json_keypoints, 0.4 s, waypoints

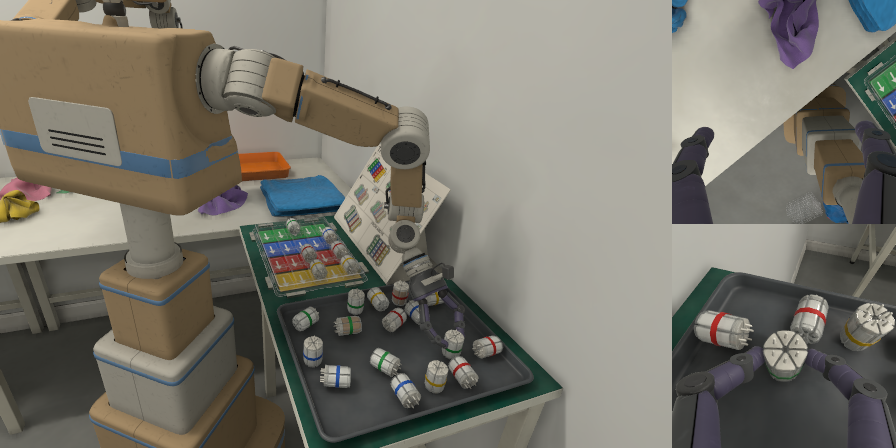R 68 -701 49, -45 -61 -66, -80 60 0, 33, tips 0 -24 145, 0 26 146. L 413 228 373, 0 0 -100, 0 -100 0, 126, tips 0 75 146, 0 -74 147. Base. Camera -632 -662 634, 85 28 -45, 34 -94 5
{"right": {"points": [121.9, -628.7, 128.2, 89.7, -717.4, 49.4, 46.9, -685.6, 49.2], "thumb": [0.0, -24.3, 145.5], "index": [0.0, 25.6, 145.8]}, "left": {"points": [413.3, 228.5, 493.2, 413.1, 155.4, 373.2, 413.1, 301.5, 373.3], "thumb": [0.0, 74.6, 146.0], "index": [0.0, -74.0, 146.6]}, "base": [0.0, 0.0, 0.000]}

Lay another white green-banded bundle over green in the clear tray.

{"right": {"points": [141.8, -608.8, 196.1, 106.2, -687.3, 110.4, 75.7, -663.9, 110.3], "thumb": [0.0, -12.1, 141.8], "index": [0.0, 9.2, 140.4]}, "left": {"points": [412.7, 228.6, 493.5, 412.6, 155.5, 373.5, 412.6, 301.6, 373.4]}, "base": [0.0, 0.1, 0.000]}
